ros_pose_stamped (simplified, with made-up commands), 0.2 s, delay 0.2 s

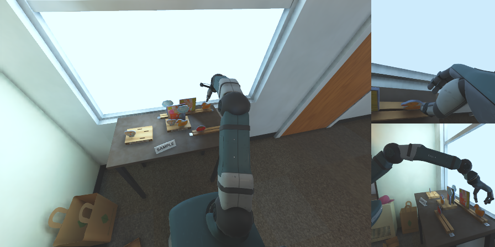R 771 -177 123, 6 18 -98, 86 -51 -4, 32, tips 16 23 125, 24 70 125, 7 71 125. Camera 20 156 664, 69 -15 -71, -21 -98 0
pose: {position: {x: 0.7706, y: -0.1774, z: 0.1228}, orientation: {x: -0.865, y: -0.493, z: -0.071, w: 0.062}}
gripper: {position: 0.0324}
thumb: {thumb_x: 0.0156, thumb_y: 0.0231, thumb_z: 0.1246}
index: {index_x: 0.0238, index_y: 0.0703, index_z: 0.1250}
middle: {middle_x: 0.0067, middle_y: 0.0706, middle_z: 0.1253}

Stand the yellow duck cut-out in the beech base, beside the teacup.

pose: {position: {x: 0.7704, y: -0.1783, z: 0.1123}, orientation: {x: -0.865, y: -0.492, z: -0.072, w: 0.060}}
gripper: {position: 0.0328}
thumb: {thumb_x: 0.0156, thumb_y: 0.0226, thumb_z: 0.1246}
middle: {middle_x: 0.0067, middle_y: 0.0703, middle_z: 0.1252}
